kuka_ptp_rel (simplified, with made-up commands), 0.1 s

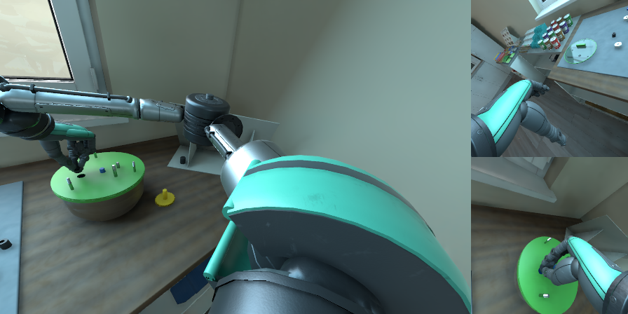R joints 105 46 -89 93 57 -110 111, 584 -288 154, 0 -2 -100, 31 -95 2, 0, tips 15 37 124, 24 51 126, 6 53 125, -10 42 59, -21 41 53. L joints 13 53 37 135 48 -115 37, 389 429 212, 0 0 -100, -86 -51 0, 96, tips 15 12 123, 21 -106 124, 4 -106 125, -13 -107 122, -28 -104 102. Torso joints 185. Base. Head -69 28. Camera 122 -85 471, 22 -82 -53, -91 -36 19

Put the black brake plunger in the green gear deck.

R: PTP_REL {A1 -0.14, A2 -0.29, A3 -0.04, A4 -0.40, A5 0.38, A6 -0.33, A7 -0.34}
R: GRIP(0.0)
L: PTP_REL {A1 -0.02, A2 -0.03, A3 0.05, A4 0.00, A5 0.00, A6 0.00, A7 -0.03}
